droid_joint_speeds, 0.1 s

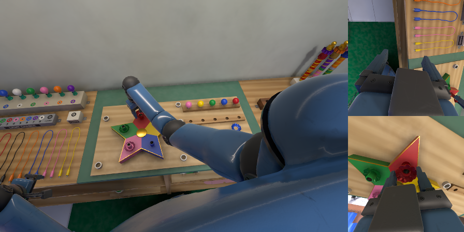R joints -10 38 58 0 -96 0, 642 -116 878, 0 -1 -100, 17 -99 1, 55. L joints 26 -1 128 0 -102 29, 438 388 958, 37 18 -91, 78 -59 20, 94. Torso joints 701. Base. Camera 93 -34 1617, 49 -27 -83, -48 -88 0

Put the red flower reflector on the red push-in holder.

[0.03, -0.04, -0.03, 0.06, 0.10, -0.02, 0.45, -0.01, 0.00, 0.00, 0.00, 0.00, 0.00, 0.00, 0.000, 0.000, 0.000, 0.00]
